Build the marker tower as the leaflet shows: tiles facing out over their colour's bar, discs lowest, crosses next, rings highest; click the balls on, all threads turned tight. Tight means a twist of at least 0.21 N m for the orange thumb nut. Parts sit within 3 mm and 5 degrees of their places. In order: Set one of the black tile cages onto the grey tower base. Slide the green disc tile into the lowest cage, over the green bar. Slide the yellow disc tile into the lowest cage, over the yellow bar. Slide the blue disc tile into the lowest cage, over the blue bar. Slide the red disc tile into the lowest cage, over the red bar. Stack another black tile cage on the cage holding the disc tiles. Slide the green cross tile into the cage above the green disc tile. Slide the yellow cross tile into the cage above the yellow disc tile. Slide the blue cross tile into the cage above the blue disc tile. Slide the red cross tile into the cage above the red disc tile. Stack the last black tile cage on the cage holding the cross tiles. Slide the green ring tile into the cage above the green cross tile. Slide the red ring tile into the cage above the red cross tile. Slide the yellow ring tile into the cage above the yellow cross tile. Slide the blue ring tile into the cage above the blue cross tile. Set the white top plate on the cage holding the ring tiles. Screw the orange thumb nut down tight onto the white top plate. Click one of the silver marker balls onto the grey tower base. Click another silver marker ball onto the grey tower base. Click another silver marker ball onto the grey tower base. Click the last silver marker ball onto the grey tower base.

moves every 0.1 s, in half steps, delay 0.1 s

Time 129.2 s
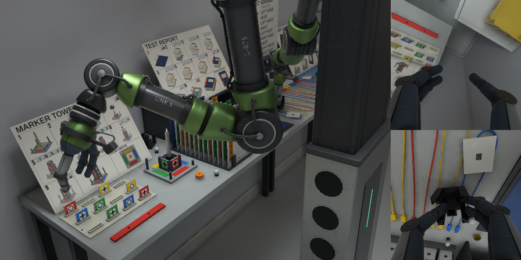C525 R584660679493600502469500405029t500477644i512523646m488523646e582574580 L424609442471595511466500406050t500534645i512467647m488468647e527585447

R454398448498478503500
R433400427495474504500
R422406414496472502500
R415416407496472502500
R411422405498472503500
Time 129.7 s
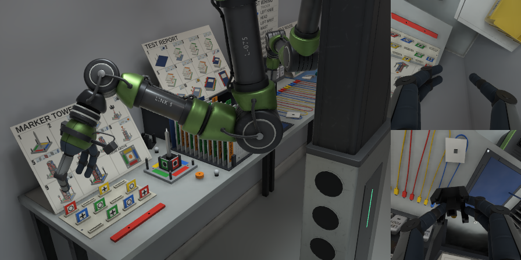C525 R570639664492600499487498401029t500477644i512523646m488523646e580582561 L424609441471595511466500406050t500534645i512467647m488468647e527585447

R410428404497474505500
R409432402498476503500
R408436399496476502500
R406440398496476502500
R405446397498476503500
